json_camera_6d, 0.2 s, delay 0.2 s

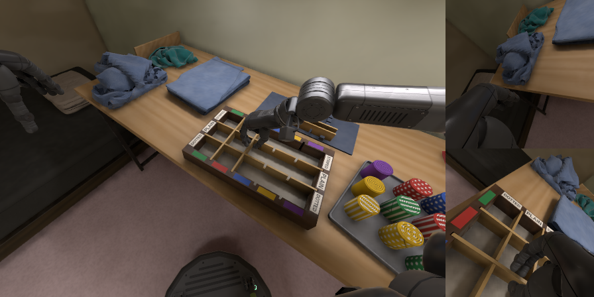R 93 -16 527, -2 62 78, -85 -43 31, 12, tips 15 34 124, 24 61 125, 6 61 125, -10 40 66, -22 39 60. L -368 -87 342, -3 61 79, 19 78 -59, 96, tips 15 12 123, 21 -106 124, 4 -106 125, -13 -107 122, -28 -104 102. Base. Head -11 43. Camera 467, 3 -61 -79
{"right": {"position": [0.093, -0.016, 0.527], "rotation": [-0.529, 0.659, -0.535, -0.848, -0.427, 0.313], "gripper": 0.012, "thumb": [0.015, 0.034, 0.124], "index": [0.024, 0.061, 0.125], "middle": [0.006, 0.061, 0.125], "ring": [-0.010, 0.040, 0.066], "little": [-0.022, 0.039, 0.060]}, "left": {"position": [-0.368, -0.087, 0.342], "rotation": [0.981, -0.135, 0.142, 0.194, 0.780, -0.595], "gripper": 0.096, "thumb": [0.015, 0.012, 0.123], "index": [0.021, -0.106, 0.124], "middle": [0.004, -0.106, 0.125], "ring": [-0.013, -0.107, 0.122], "little": [-0.028, -0.104, 0.102]}, "base": [0.000, 0.000, 0.000], "head": [-0.197, 0.753]}

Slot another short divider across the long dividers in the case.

{"right": {"position": [0.117, -0.047, 0.511], "rotation": [-0.666, 0.575, -0.475, -0.745, -0.541, 0.389], "gripper": 0.007, "thumb": [0.015, 0.038, 0.123], "index": [0.024, 0.058, 0.125], "middle": [0.006, 0.058, 0.124], "ring": [-0.010, 0.041, 0.066], "little": [-0.021, 0.039, 0.060]}, "left": {"position": [-0.368, -0.087, 0.343], "rotation": [0.981, -0.135, 0.143, 0.194, 0.781, -0.594], "gripper": 0.096, "thumb": [0.015, 0.012, 0.123], "index": [0.021, -0.106, 0.124], "middle": [0.004, -0.106, 0.125], "ring": [-0.013, -0.107, 0.122], "little": [-0.028, -0.104, 0.102]}, "base": [0.000, 0.000, 0.000], "head": [-0.197, 0.753]}
